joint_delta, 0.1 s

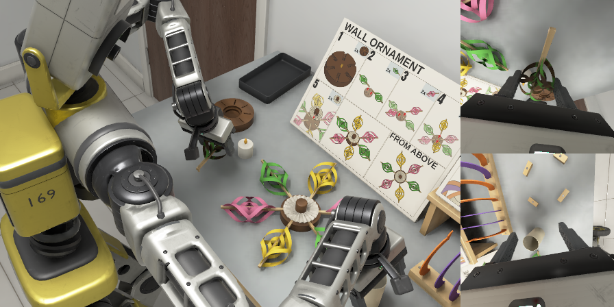R joints 90 93 -96 122 -110 77 -65, 373 -437 134, 28 -18 -94, -96 -14 -25, 84. L joints 91 19 -107 126 -116 93 -42, 345 68 90, 36 19 -92, -47 88 0, 63. Torso joints 383. Base. Camera -127 -742 974, 38 61 -70, 85 -53 0

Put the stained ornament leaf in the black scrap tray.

R500500500500500501500500 L531573503484506461392495
